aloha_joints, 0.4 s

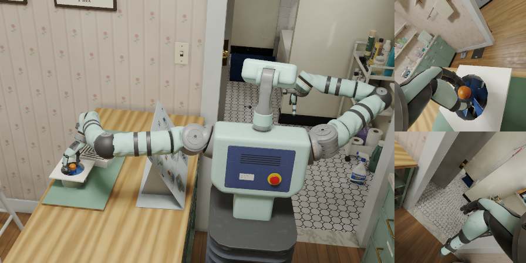R joints 101 77 -73 129 -133 95 -131, 445 -174 272, 0 0 -100, 100 0 0, 81, tips 13 -10 103, 18 89 104, 3 90 105. L joints -42 81 34 85 102 -124 167, 138 735 88, 0 0 -100, 83 -56 0, 30, tips 13 -18 104, 20 -61 105, 5 -61 105. Torso joints 272. Base. Camera -1337 172 1207, 85 3 -52, 7 -100 5
[-0.736, 1.409, 0.593, 1.479, 1.788, -2.161, 2.916, 0.38, 0.013, -0.018, 0.104, 0.020, -0.061, 0.105, 0.005, -0.061, 0.105, 1.763, 1.340, -1.274, 2.244, -2.324, 1.656, -2.284, 1.00, 0.013, -0.010, 0.103, 0.018, 0.089, 0.104, 0.003, 0.090, 0.105, 0.272, 0.000, 0.000, 0.000]

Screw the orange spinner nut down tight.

[-0.732, 1.476, 0.534, 1.417, 1.886, -2.168, 3.002, 0.38, 0.013, -0.018, 0.104, 0.020, -0.061, 0.105, 0.005, -0.061, 0.105, 1.761, 1.341, -1.274, 2.244, -2.324, 1.655, -2.283, 1.00, 0.013, -0.010, 0.103, 0.018, 0.089, 0.104, 0.003, 0.090, 0.105, 0.273, 0.000, 0.000, 0.000]
